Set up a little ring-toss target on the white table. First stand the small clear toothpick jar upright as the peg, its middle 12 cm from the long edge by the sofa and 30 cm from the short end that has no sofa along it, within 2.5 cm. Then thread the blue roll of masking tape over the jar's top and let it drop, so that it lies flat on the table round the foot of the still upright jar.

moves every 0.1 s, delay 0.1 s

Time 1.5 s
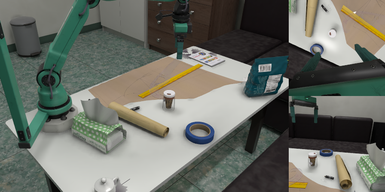C532 R532615523500600500503500600110

hold
R499504499500499500500
R498509499500496500496
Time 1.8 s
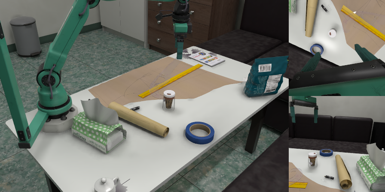C532 R532615523500600500503500600110

R496519497500493500500
R494529496500489500497
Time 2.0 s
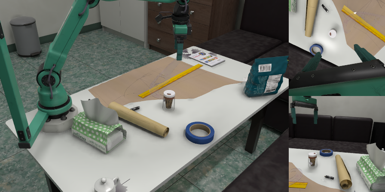C532 R531618523500600500499500600106

R492539495500485500500
R490545494500482500496
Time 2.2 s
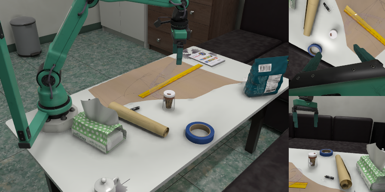C532 R530625522500600500491500600103

R490548494500481500500
R489549493500481500497
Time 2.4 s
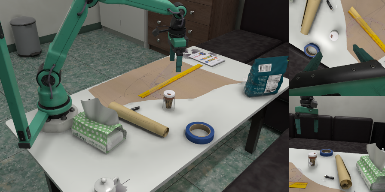C532 R528633520500600500479500598099

R490548494500481500500
R491545494500482500500
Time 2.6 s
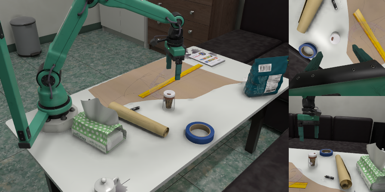C532 R526642519500600500467500594096

R492536495500486500500
R494526496500490500500
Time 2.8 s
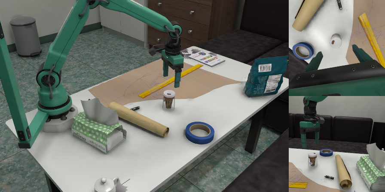C532 R525650518500600500458500591096

R496516498500494500500
hold
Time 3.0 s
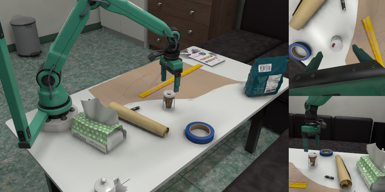C532 R524653518500600500454500589096

hold
hold
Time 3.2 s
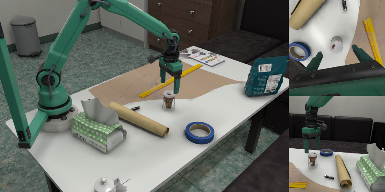C532 R524654518500600500453500588096

R500501500
R500506499
R500514499500500500492
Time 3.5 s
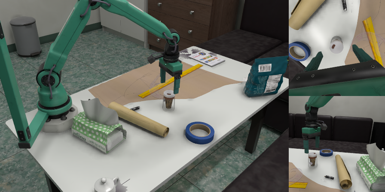C532 R524654518500600500453500588096

R500526499
R500536499500500500480
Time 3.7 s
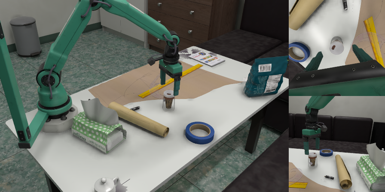C532 R524658517500600500453500588088

R500542499
R500542500
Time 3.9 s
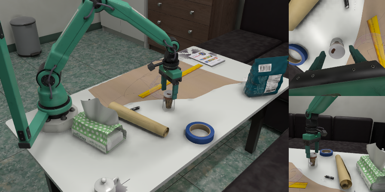C532 R524666517500600500453500588076

R499535500
R500525500
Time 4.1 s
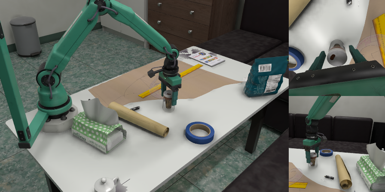C532 R524673517500600500453500588076

R500514500
R500506500500500500497
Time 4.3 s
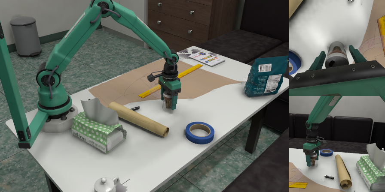C532 R524676517500600500453500588076

hold
R500500500500500500474
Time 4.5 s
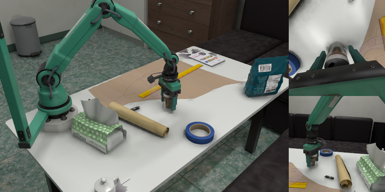C532 R524676517500600500453500588073

hold
hold
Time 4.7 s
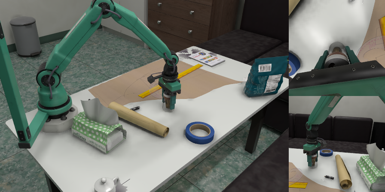C532 R524676517500600500453500588054

hold
hold
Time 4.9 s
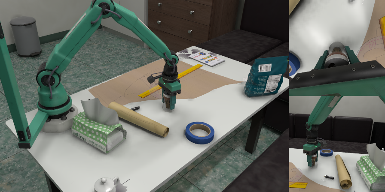C532 R524676517500600500453500588054

R500500500500500500504
hold
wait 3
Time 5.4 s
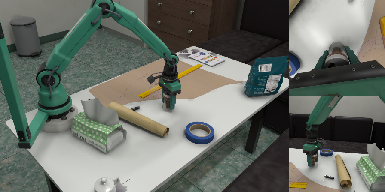C532 R524676517500600500453500588054

R500491500
R500480500
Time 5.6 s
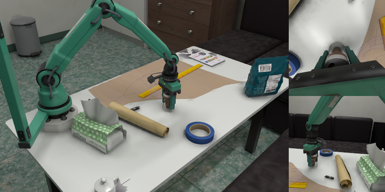C532 R524676517500600500453500588054

R499465497
R498454492
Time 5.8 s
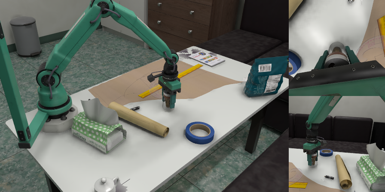C532 R524672517500600500453500588054

R493453478
R488460464
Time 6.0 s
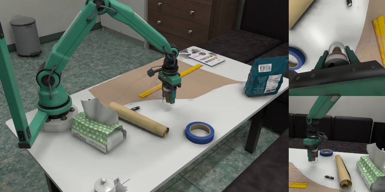C532 R523664515500600500453500588054

R483475449
R480488441
